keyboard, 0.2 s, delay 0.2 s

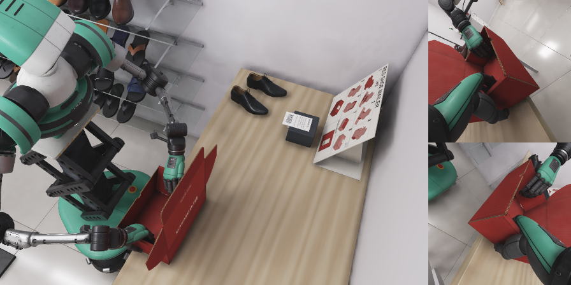R -239 1146 417, 22 94 -26, 46 14 88, 4, tips 14 39 123, 20 58 123, 4 58 124, -12 59 121, -27 59 109. L -126 1127 653, 27 96 -12, 38 1 92, 49, tips 15 -18 125, 21 -83 126, 4 -81 126, -13 -80 122, -27 -79 110. Base. Camera 1952, 1 80 60, 100 -1 0

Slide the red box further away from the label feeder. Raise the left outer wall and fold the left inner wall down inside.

R> x4 L> x12 thumb 0 -1 0 index 0 1 1 middle 0 2 1 little -1 2 0
